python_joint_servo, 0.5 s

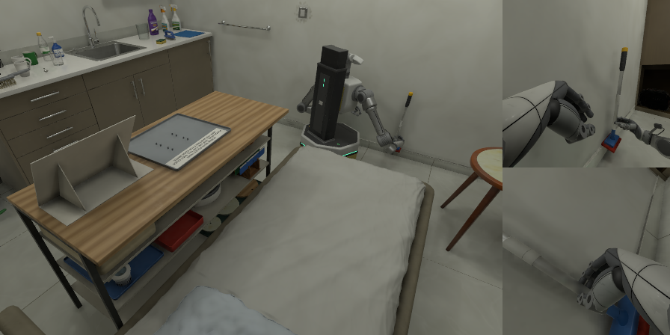R joints 1 46 -45 90 68 35 64, 558 -313 221, 58 82 2, 82 -58 1, 15, tips 16 33 134, 26 65 135, 8 65 134, -11 46 60. L joints -18 32 -59 137 -45 -30 88, 319 -4 386, 30 -75 -59, -88 1 -47, 12, tips 16 -37 134, 25 -65 135, 7 -65 135, -11 -43 71. Torso joints 207. Base. Camera -1852 -1837 1630, 39 72 -58, 88 -47 0
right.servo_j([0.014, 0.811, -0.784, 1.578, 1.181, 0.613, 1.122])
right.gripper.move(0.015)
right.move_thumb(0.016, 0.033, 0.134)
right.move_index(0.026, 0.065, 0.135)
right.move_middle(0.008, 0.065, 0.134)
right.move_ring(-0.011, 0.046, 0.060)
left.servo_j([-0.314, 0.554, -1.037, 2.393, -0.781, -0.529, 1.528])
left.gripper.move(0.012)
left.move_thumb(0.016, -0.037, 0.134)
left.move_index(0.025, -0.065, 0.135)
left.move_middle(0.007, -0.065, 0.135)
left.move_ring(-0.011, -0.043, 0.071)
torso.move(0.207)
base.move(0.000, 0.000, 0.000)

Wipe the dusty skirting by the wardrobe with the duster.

right.servo_j([0.190, 0.871, -0.918, 1.266, 1.067, 0.742, 1.470])
right.gripper.move(0.000)
right.move_thumb(0.015, 0.063, 0.122)
right.move_index(0.023, 0.053, 0.131)
right.move_middle(0.006, 0.051, 0.128)
right.move_ring(-0.011, 0.045, 0.061)
left.servo_j([-0.313, 0.554, -1.038, 2.393, -0.780, -0.530, 1.528])
